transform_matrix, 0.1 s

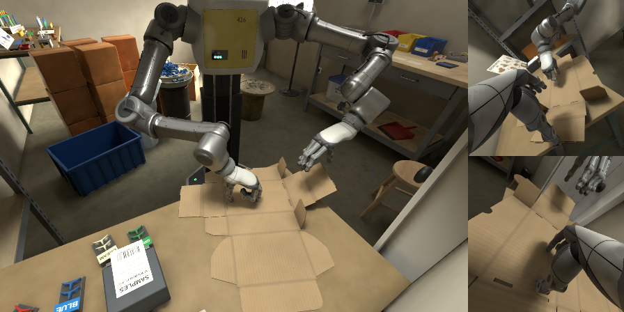R 628 -41 17, 7 -1 -100, 21 98 1, 43, tips 12 10 132, 16 92 133, 6 47 80, -11 44 71. L 616 198 141, 4 -16 -99, -25 95 -16, 104, tips 9 10 133, 25 -112 135, 6 -111 135, -11 -112 131. Base. Camera 1121 -200 618, -76 18 -63, 20 98 3
right matrix: -0.976 0.207 0.068 0.628 0.207 0.978 -0.007 -0.041 -0.069 0.007 -0.998 0.017; gripper: 0.043; thumb: 0.012 0.010 0.132; index: 0.016 0.092 0.133; middle: 0.006 0.047 0.080; ring: -0.011 0.044 0.071
left matrix: -0.966 -0.254 0.042 0.616 -0.258 0.953 -0.158 0.198 0.000 -0.164 -0.987 0.141; gripper: 0.104; thumb: 0.009 0.010 0.133; index: 0.025 -0.112 0.135; middle: 0.006 -0.111 0.135; ring: -0.011 -0.112 0.131
base: 0.000 0.000 0.000

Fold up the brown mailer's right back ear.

right matrix: -0.972 0.224 0.069 0.632 0.225 0.974 0.010 -0.049 -0.065 0.025 -0.998 0.050; thumb: 0.012 0.010 0.130; index: 0.015 0.091 0.131; ring: -0.011 0.044 0.072
left matrix: -0.966 -0.254 0.041 0.617 -0.258 0.953 -0.157 0.198 0.001 -0.162 -0.987 0.140; gripper: 0.087; thumb: 0.011 0.000 0.134; index: 0.025 -0.101 0.136; middle: 0.006 -0.100 0.135; ring: -0.011 -0.101 0.131
